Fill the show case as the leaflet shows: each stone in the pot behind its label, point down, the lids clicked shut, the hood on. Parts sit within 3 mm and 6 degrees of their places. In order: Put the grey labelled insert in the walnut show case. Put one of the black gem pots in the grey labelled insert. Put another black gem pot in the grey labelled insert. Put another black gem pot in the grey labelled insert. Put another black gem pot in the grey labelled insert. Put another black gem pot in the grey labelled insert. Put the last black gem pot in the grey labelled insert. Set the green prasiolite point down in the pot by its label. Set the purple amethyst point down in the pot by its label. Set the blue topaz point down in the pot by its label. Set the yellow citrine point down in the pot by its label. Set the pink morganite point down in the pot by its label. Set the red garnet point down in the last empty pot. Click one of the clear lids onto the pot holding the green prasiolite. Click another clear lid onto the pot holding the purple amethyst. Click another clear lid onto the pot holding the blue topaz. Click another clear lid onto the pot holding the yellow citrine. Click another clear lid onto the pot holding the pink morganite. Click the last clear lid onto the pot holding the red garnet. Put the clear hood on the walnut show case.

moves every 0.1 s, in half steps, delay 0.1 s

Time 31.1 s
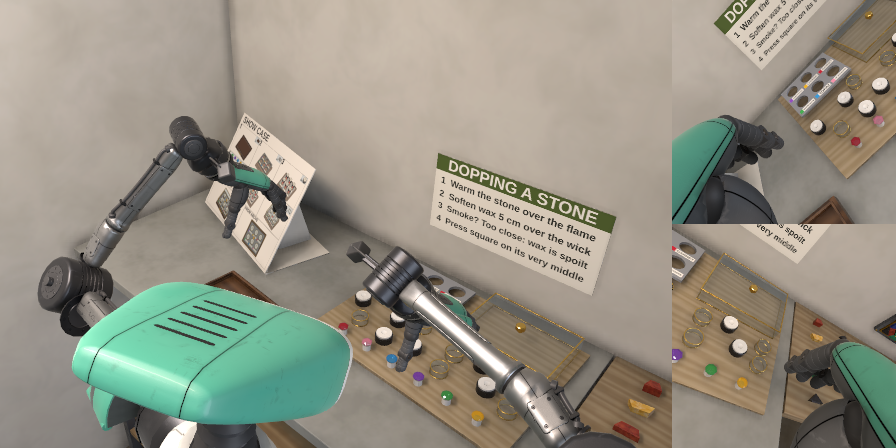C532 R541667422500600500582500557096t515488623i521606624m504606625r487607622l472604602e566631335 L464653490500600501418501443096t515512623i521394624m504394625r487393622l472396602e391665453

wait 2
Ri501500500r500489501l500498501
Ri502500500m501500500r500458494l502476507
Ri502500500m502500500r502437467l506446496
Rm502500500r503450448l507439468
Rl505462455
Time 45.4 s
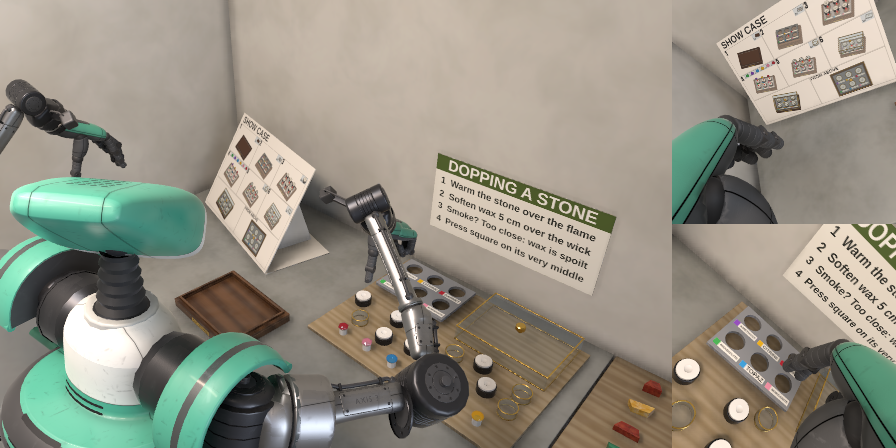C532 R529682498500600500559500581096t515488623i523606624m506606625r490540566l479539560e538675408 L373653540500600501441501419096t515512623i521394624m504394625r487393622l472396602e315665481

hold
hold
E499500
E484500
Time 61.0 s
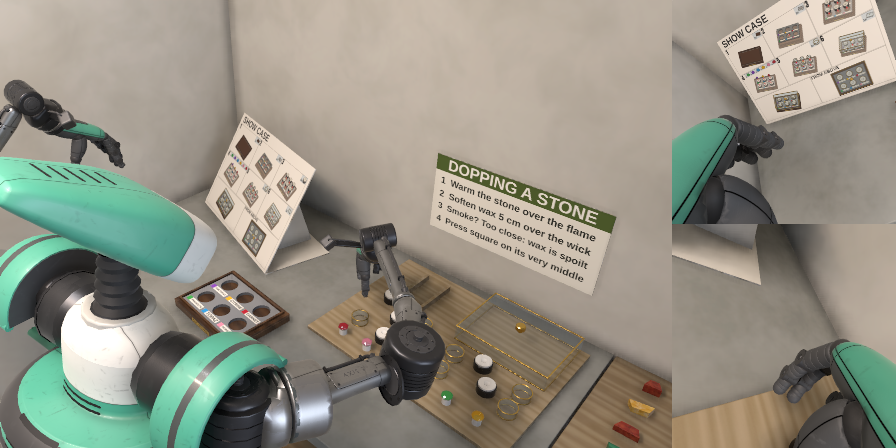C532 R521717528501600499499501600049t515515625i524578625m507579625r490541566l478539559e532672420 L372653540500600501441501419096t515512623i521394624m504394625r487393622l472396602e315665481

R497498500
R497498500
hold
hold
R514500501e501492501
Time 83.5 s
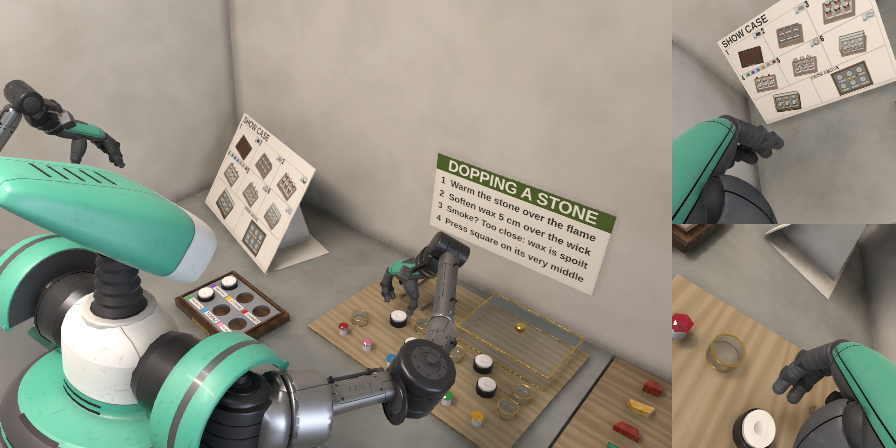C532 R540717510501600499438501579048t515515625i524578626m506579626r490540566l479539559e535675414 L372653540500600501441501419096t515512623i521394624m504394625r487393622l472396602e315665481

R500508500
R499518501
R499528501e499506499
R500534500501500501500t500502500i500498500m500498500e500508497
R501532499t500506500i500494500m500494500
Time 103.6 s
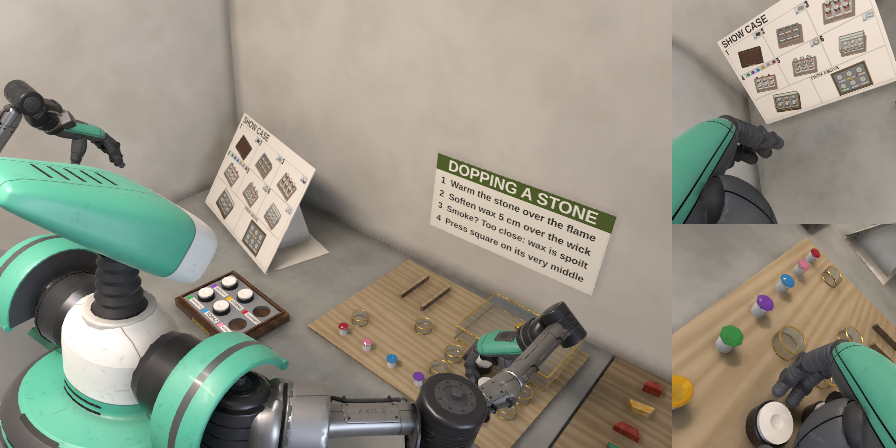C532 R580726459500600500420500560039t515520625i524574626m506574626r490540566l478539560e542671391 L373653540500600501441501419096t515512623i521394624m504394625r487393622l472396602e315665481

Rt500501499i500494499m500499499
Rt500507498i500497499m500498498
Rt501513497i499496499m500496498r500500497l501501498
Rt501516497i499496499m500494499
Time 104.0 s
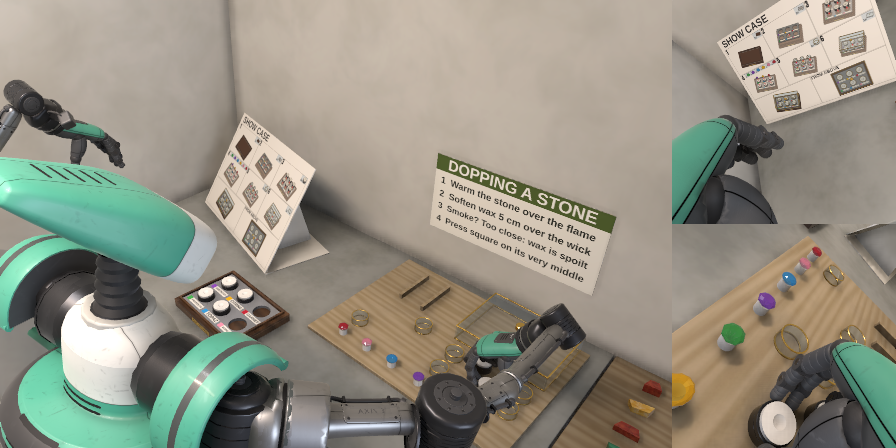C532 R580726459500600500420500560035t515520625i524570625m506571625r490540566l478539560e542671392 L372653540500600501441501419096t515512623i521394624m504394625r487393622l472396602e315665481

R500496500t501511498m500495499r500500497l501501497
R500480500r500500497
R497460500t501511498i499494499m500494498l501500498
R490444501r500500497l500500498
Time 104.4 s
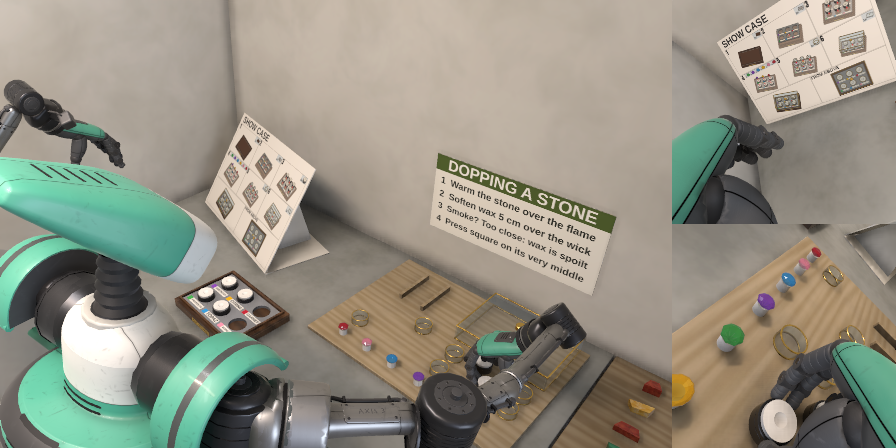C532 R580725459500600500420500560034t515523624i524571626m506572625r490540562l479540557e542671391 L373653540500600501441501419096t515512623i521394624m504394625r487393622l472396602e315665481

R478438506l500500498
R453442516500496500500t501512498r500501497l500500498e504478475
R425456525500490500500r500501497l500501498e503484473
R408470530501486501500t501513497l500501498e501494477
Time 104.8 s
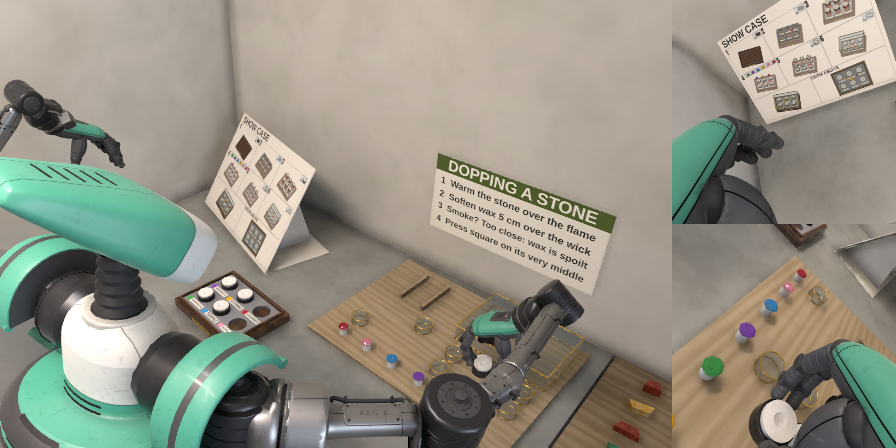C532 R574713461501600500419501559034t515522625i523571626m506571625r490540559l479540554e543667387 L373653540500600501441501419096t515512623i521394624m504394625r487393622l472396602e315665481

R401482531501482501500t501514497i500493498m500493498r500501498l500501498e501498489
R398492534500482500500t501515496i499492498
R398496534500482500500r500501499l500501499
R398500534500482503500r500502499
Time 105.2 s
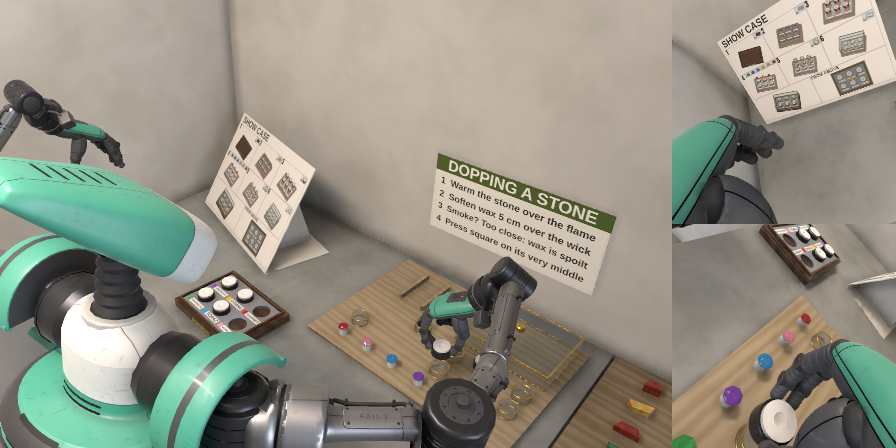C532 R554708468501600500413501548033t515523624i524571625m506571625r490541557l478541552e543666384 L372653540500600501441501419096t515512623i521394624m504394625r487393622l472396602e315665481

R398500534500482503500
R396500535501482501500e499502528
R398500534501482501500e497498532
R398498534500482500500
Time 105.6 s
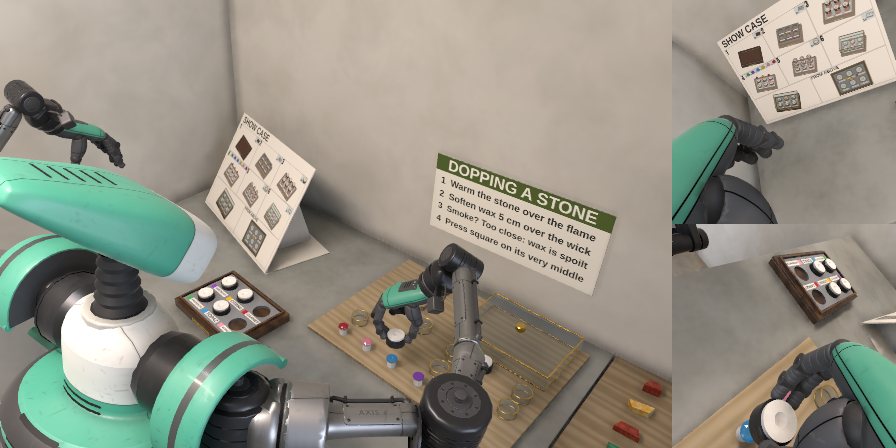C532 R532709475501600500407501536033t515523624i523571625m506571625r490543556l478542551e543667389 L373653540500600501441501419096t515512623i521394624m504394625r487393622l472396602e315665481

R398498534500482500500
R398500534501484501500
R398500534501484501500e488504555
R398500534500482500500e483500562
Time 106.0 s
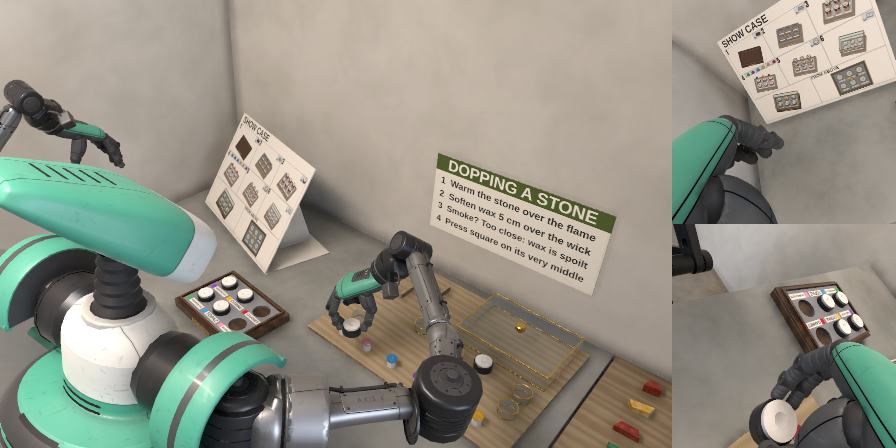C532 R510709483501600500403501524033t515523624i523571625m506571625r490543556l478542551e541668399 L372653540500600501441501419096t515512623i521394624m504394625r487393622l472396602e315665481

R398500534500482500500e477500567
R398498534501482501500e473502568
R398498534501482501500e469502569
R398500534500482500500e461502573
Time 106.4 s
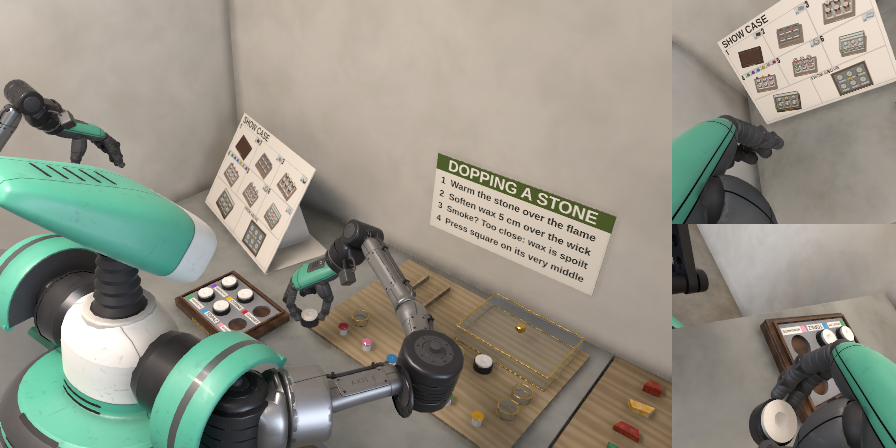C532 R488709490501600500401501510033t515523624i523571625m506571625r490543556l478542551e536668413 L372653540500600501441501419096t515512623i521394624m504394625r487393622l472396602e315665481

R399502535500482500500e454498574
R399506535501484501500
R402508532501486501500
R411516527501488501500
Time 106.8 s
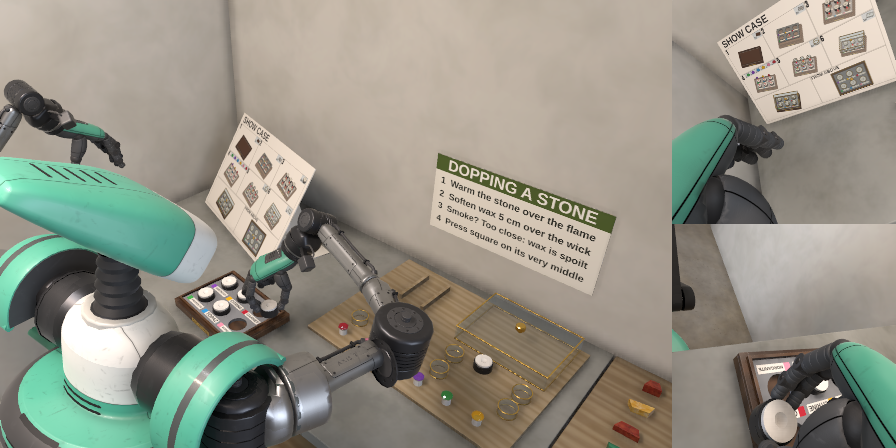C532 R466709498501600500400501497033t515523624i523571625m506571625r490543556l478542551e527668429 L372653540500600501441501419096t515512623i521394624m504394625r487393622l472396602e315665481

R427524524501492501500
R454530515
R478530506e487506509
R496518501501500499500e499500501
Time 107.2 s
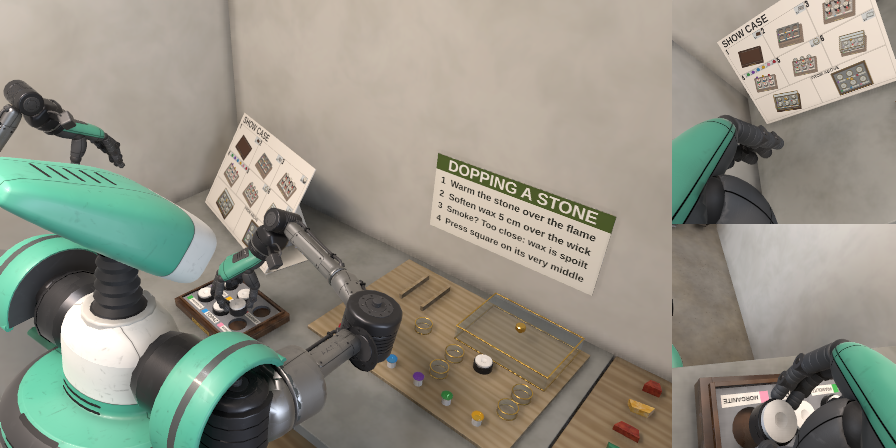C532 R450714503500600500400500491033t515523624i523571625m506571625r490543556l478542551e517671438 L372653540500600501441501419096t515512623i521394624m504394625r487393622l472396602e315665481

Rt502514497
hold
hold
R500514497
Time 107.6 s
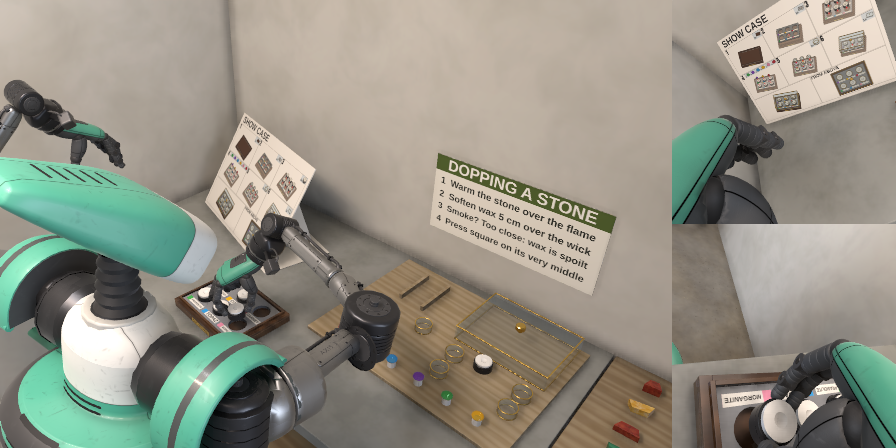C532 R450717503501600501400501491033t516523624i523571625m506571625r490543556l478542551e517671439 L372653540500600501441501419096t515512623i521394624m504394625r487393622l472396602e315665481

R500528494
R502532496
R500528497
R501518499
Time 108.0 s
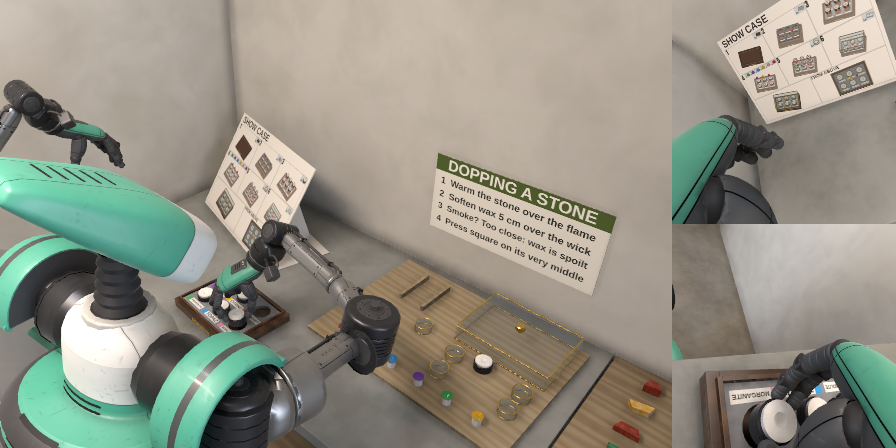C532 R450721503501600501400501491033t516523624i523571625m506571625r490543556l478542551e517674438 L372653540500600501441501419096t515512623i521394624m504394625r487393622l472396602e315665481

hold
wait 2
R499498499t501507499i500496499m500496499
Rt499500500i500499500m500499500
R500498500t500499500i500501500m500501500
